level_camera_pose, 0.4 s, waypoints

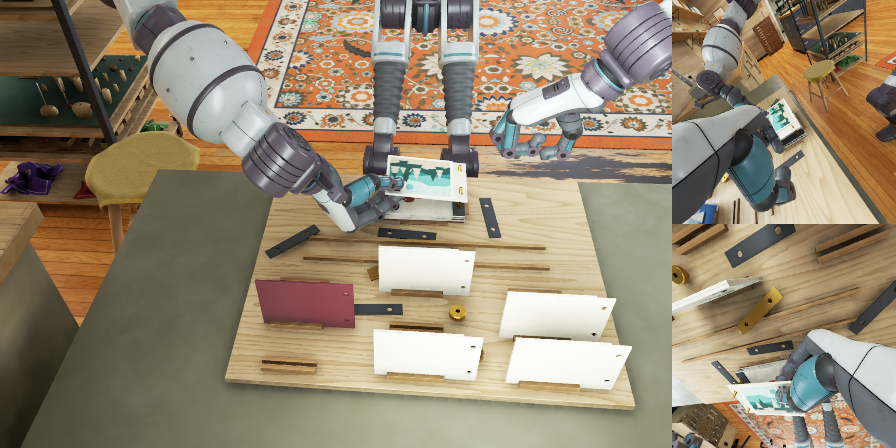R 60 696 789, 82 17 54, -19 98 -2, 0, tips 21 47 153, 30 68 154, 6 68 155. L 286 649 798, 1 100 1, 99 0 -12, 13, tips 24 -35 134, 26 -82 135, 9 -54 93. Base. Camera 772, -4 70 71, 100 5 0
R515674447582517554481598498000t500500500i500500500m500500500 L572662450501600501599500488013t500500500i500500500m500500500 B500500500

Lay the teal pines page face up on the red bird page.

R516675447580525555470595500000t501513496i500492497m500493496 L571662450t501501500
